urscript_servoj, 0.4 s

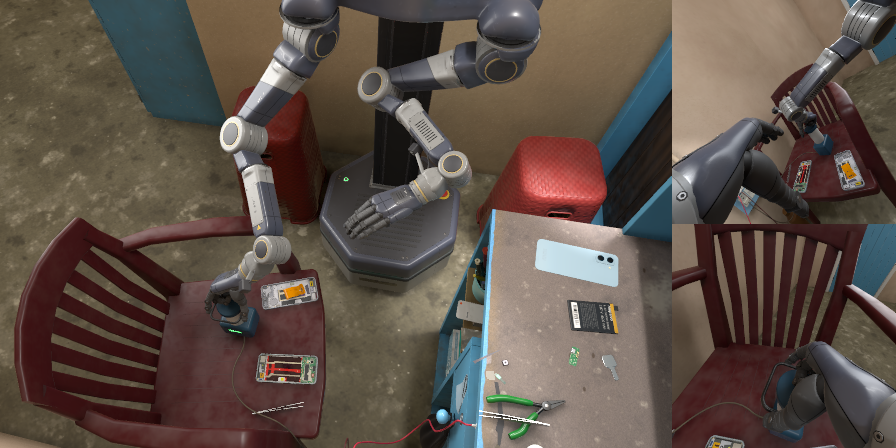R joints 37 49 -83 59 3 -74 139, 625 -338 597, 50 0 -87, -1 -100 0, 54, tips 15 1 125, 15 96 125, 6 44 74, -10 40 67, -21 39 60. L joints -88 57 113 120 17 -94 -92, 399 -19 762, 28 -41 -87, -50 70 -50, 96, tips 15 12 123, 21 -106 124, 4 -106 125, -13 -107 122, -28 -104 102. Torso joints 413. Camera 978 71 1768, -49 -14 -86, -21 98 -4
servoj([0.6386, 0.8571, -1.4412, 1.0278, 0.0495, -1.2908, 2.4285]) # right
rq_move(110) # right
set_thumb([0.015, 0.001, 0.125]) # right
set_index([0.015, 0.096, 0.125]) # right
set_middle([0.006, 0.044, 0.074]) # right
set_ring([-0.010, 0.040, 0.067]) # right
set_little([-0.021, 0.039, 0.060]) # right
servoj([-1.5329, 0.9941, 1.9761, 2.0954, 0.2918, -1.6355, -1.6063]) # left
rq_move(0) # left
set_thumb([0.015, 0.012, 0.123]) # left
set_index([0.021, -0.106, 0.124]) # left
set_middle([0.004, -0.106, 0.125]) # left
set_ring([-0.013, -0.107, 0.122]) # left
set_little([-0.028, -0.104, 0.102]) # left
set_torso([0.413])

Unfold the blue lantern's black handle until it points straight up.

rq_move(156) # right
set_thumb([0.015, 0.007, 0.125]) # right
set_index([0.015, 0.092, 0.126]) # right
set_middle([0.006, 0.044, 0.071]) # right
set_ring([-0.010, 0.040, 0.064]) # right
set_little([-0.021, 0.039, 0.058]) # right
